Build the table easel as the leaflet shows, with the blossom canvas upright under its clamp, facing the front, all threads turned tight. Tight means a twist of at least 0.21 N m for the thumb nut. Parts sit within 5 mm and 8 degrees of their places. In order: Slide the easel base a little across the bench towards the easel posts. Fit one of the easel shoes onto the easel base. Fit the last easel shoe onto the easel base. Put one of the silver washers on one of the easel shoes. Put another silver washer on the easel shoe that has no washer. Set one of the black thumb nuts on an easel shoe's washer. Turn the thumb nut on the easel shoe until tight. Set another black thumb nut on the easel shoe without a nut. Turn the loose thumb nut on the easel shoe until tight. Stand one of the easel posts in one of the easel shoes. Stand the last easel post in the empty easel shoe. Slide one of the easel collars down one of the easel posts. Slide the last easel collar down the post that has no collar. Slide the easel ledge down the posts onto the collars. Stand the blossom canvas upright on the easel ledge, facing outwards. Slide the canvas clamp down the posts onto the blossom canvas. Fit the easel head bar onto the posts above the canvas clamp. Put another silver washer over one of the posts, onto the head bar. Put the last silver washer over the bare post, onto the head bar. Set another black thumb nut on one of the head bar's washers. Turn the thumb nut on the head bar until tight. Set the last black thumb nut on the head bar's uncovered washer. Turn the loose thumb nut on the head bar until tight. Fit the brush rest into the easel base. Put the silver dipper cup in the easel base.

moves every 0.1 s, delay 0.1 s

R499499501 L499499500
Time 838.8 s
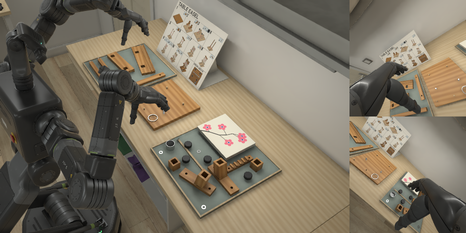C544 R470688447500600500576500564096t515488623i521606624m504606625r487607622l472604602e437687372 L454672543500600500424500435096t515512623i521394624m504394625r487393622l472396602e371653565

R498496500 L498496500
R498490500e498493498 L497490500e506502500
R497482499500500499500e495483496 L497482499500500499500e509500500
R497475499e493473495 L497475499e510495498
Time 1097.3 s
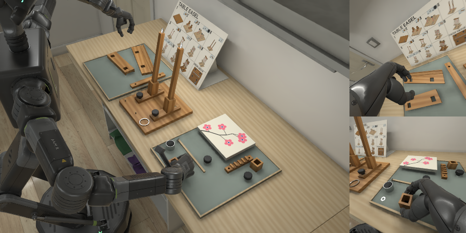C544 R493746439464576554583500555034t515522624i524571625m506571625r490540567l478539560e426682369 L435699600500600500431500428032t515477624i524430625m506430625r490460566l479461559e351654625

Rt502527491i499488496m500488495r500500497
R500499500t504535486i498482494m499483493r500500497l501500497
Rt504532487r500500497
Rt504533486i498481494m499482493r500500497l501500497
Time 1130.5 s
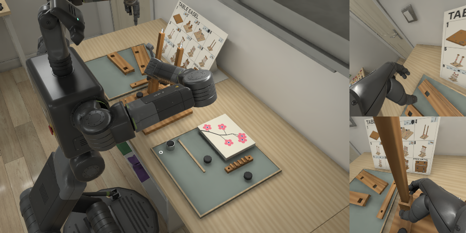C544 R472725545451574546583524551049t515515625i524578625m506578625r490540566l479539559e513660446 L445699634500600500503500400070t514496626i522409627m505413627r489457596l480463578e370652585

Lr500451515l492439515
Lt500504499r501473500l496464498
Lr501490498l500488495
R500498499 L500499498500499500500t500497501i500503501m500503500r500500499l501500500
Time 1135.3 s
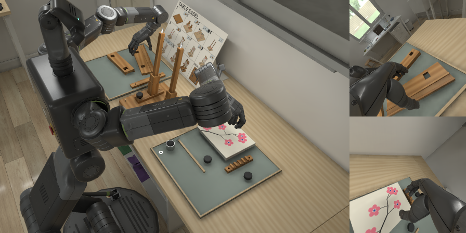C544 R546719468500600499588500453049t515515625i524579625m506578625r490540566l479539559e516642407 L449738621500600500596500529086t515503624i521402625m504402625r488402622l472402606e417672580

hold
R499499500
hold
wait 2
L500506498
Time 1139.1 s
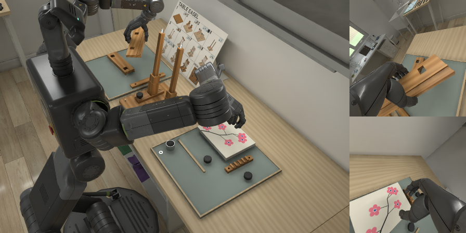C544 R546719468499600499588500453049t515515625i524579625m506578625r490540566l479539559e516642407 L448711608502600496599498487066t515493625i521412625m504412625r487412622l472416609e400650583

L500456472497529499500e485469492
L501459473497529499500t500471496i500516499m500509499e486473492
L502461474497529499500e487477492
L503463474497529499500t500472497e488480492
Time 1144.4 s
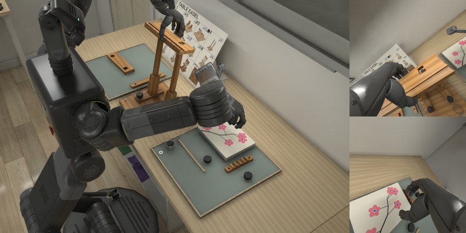C544 R546719468499600500588500453049t515515625i524579625m506578625r490540566l479539559e516642407 L490666533481598490417479448066t515493625i520412625m504412625r488412622l472416609e411624567

L498505499
L497504499
L497504499t500470496i500516499
L497505499
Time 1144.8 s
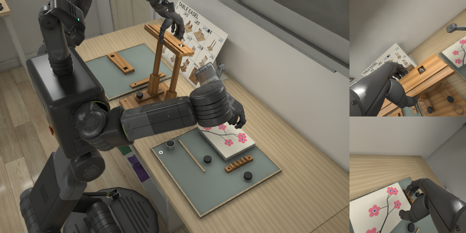C544 R546719468499600500588500453049t515515625i524579625m506578625r490540566l479539559e516642407 L489669533481598491417479448066t515493625i521412626m504412625r488412622l472416609e411624567

L498505499
hold
hold
hold
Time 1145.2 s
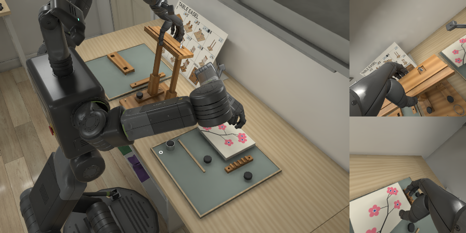C544 R546719468499600500588500453049t515515625i524579625m506578625r490540566l479539559e516642407 L489671533481598491417479448066t515493625i521412626m504412625r488412622l472416609e411625567

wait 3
L497509499
L495519497
L493528496
L493529496
L493531496e501508505
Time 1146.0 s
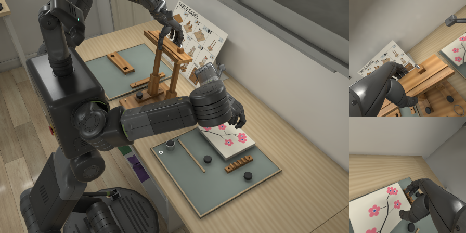C544 R546719468499600500588500453049t515515625i524579625m506578625r490540566l479539559e516642407 L488677532481598491417479447066t515493625i521412626m504412625r488412622l472416609e411627569

L492531496e501508505
L492531496e502509505
L493531496e503511505
L493531496e504511504
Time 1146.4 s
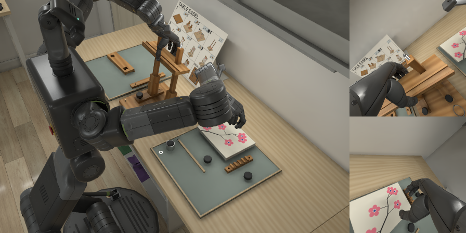C544 R546719468499600500588500453049t515515625i524579625m506578625r490540566l479539559e516642407 L486689530481598491417479448066t515493625i521412626m504412625r488412622l472416609e411631571

L493531495e505511504
L493531496e505511504
L493531495
L493531496
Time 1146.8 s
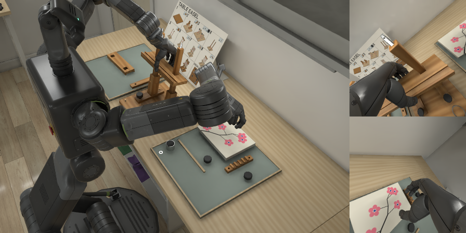C544 R546719468499600500588500453049t515515625i524579625m506578625r490540566l479539559e516642407 L483701529481598490417479448066t515493625i521412626m504412625r488412622l472416609e413635573

L493529495
L494526497
L495521497
L496514498
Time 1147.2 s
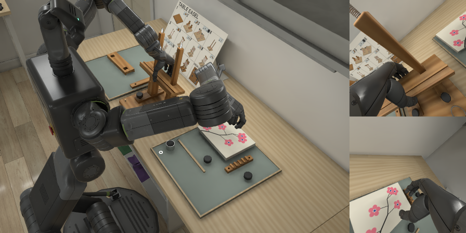C544 R546719468499600500588500453049t515515625i524579625m506578625r490540566l479539559e516642407 L481713527481598491417479448066t515493625i521412626m504412625r488412622l472416609e416640574

L497509498
L498504499
hold
hold
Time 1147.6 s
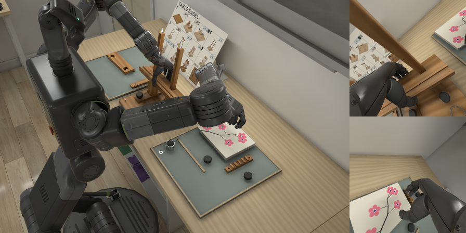C544 R546719468499600500588500453049t515515625i524579625m506578625r490540566l479539559e516642407 L480718527481598491417479448066t515493625i521412626m504412625r488412622l472416609e417642574

Lt500478498i500512500m500507499r501503500
Lt500493500i500504500m500502500r500501500
Lt500501500i500499500m500499500r500499500
Lt500501500i500499500m500499500r500498500l500498500
Lt500501500i500498500m500498500r500498500l500497500
Lt500502500i500498500m500498500r500497500l500497500
Lt500506500i500494500m500495500r500495500l500494499
Lt500508500i500492500m500493500r500493500l500488497
Li500495500
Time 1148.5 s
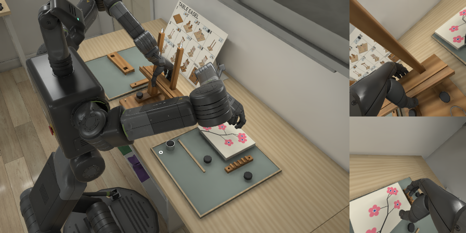C544 R546719468499600500588500453049t515515625i524579625m506578625r490540566l479539559e516642407 L480718527481598491417479448075t515498624i521408626m504408625r488407622l472411609e417642574

Ll500495498
hold
Lt500499500
Lt500499500
hold
Ll501501500
hold
L500494500l501501501
L501485501l500501501
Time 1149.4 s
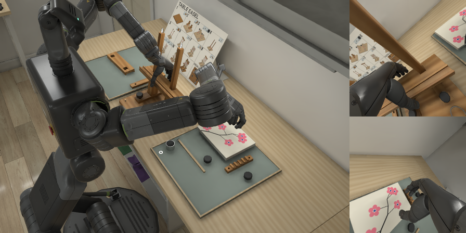C544 R546719468499600500588500453049t515515625i524579625m506578625r490540566l479539559e516642407 L480718527481598491417479448086t515503624i521403626m504403625r488402622l473403606e417642574

L505476503
L510471505l500499500
L514471507e498487495
L514474508
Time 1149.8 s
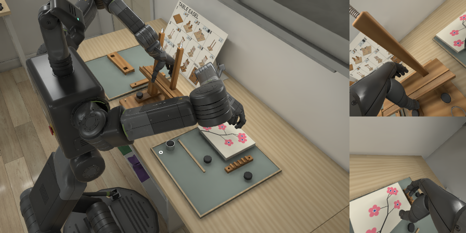C544 R546719468499600500588500453049t515515625i524579625m506578625r490540566l479539559e516642407 L483711528481598491417479447086t515503624i521403626m504403625r488402622l473403606e415639574

L511481507
L505489504
hold
hold
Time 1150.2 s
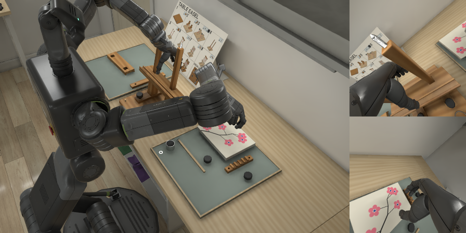C544 R547719468499600500588500453049t515515625i524579625m506578625r490540566l479539559e516642407 L487703530481598491418479448086t515503624i521403626m504403625r488402622l473404606e415636572

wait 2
Lt500501500i500499500r500501500
Lt500504500i501496500m501497500r500519498l500506502
Lt500507499i502493499m502494500r501547481l503534501
Lt500507499i502494499m502492500r502553456l506555480
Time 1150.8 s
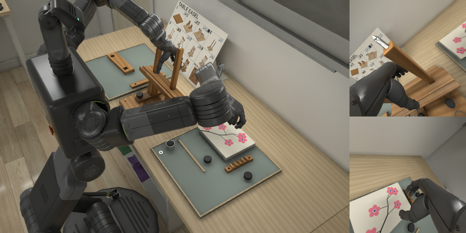C544 R546719468499600500588500453049t515515625i524579625m506578625r490540566l479539559e516642407 L487703531481598491417479448089t515505624i521401626m504402625r488408622l473406607e415636572

Li502496499r502533451l506546455
Lm501497500r501510470l502521457
Ll500501477
Lr500500498l500498491
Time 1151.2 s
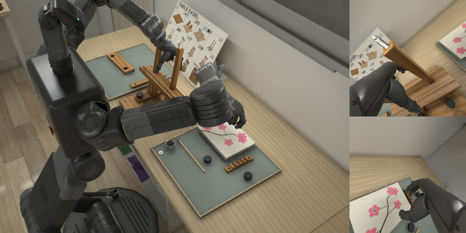C544 R546719468499600500588500453049t515515625i524579625m506578625r490540566l479539559e516642407 L487703531481598491417479448096t515512623i524394624m506394625r490460572l479463569e415636572

L498498499t500499501i500502501m500502500r500500498
L491493496501500501500r500500498
L481486493502499501500r500500498l500500499
L469477489506497503500r500500498
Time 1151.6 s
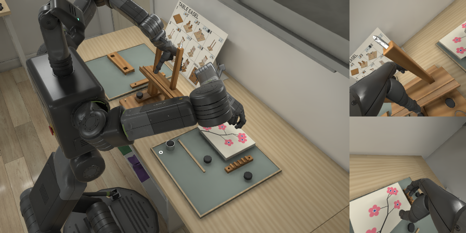C544 R547719468499600500588500453049t515515625i524579625m506578625r490540566l479539559e516642407 L486703530481598491418479447096t515511623i524395625m506395625r490460569l479461560e415636572

L460472488511493504500r500500498
L456470490516489503500r500500498e493464479
L457473495517486502500e492464478
L462479502515485500500
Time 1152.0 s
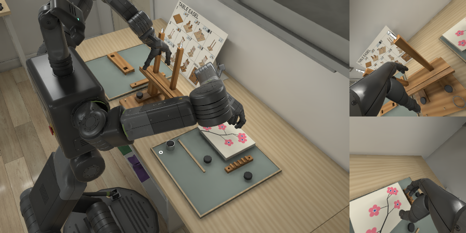C544 R546719468499600500588500453049t515515625i524579625m506578625r490540566l479539559e516642407 L473693527478598501423483439096t515511624i524396625m506396625r490460567l478461560e411626568

L467485509511486498500
L474492517508488496500
L479497522505490496500
L486503529502490494500
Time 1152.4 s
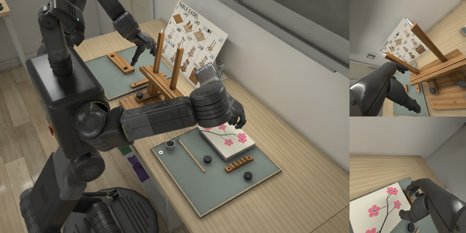C544 R547719468499600500588500453049t515515625i524579625m506578625r490540566l479539559e516642407 L461687530480597513435496424096t515511624i524396625m506396625r490460566l478461560e406618564

L492509534500490492500
L500517542495490489500e469524526
L504523547492491488500
L505523548491493490500
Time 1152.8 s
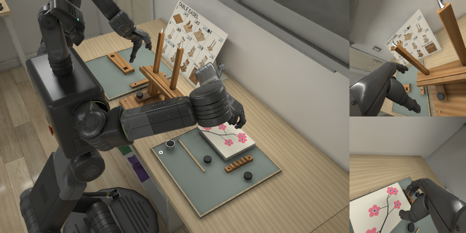C544 R546719468499600500588500453049t515515625i524579625m506578625r490540566l479539559e516642407 L458690542488599510445502416096t515511624i524396625m506396625r490460566l478461560e397624572

L503520543493495492500
L500513533496497494500
L496507522
L495501511
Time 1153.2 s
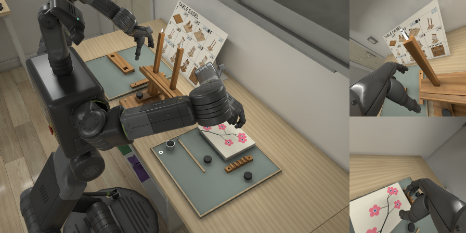C544 R546719468499600499588500453049t515515625i524579625m506578625r490540566l479539559e516642407 L460699559498600499452499412096t515511624i524396625m506396625r490460566l478461560e384636581

L497499503
hold
hold
hold
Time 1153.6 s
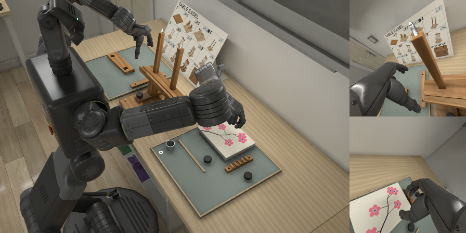C544 R546719468500600500588500453049t515515625i524579625m506578625r490540566l479539559e516642407 L459699561500600500452499412096t515511624i524396625m506396625r490460566l478461560e381638582

hold
hold
L499498498
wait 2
L500499499
hold
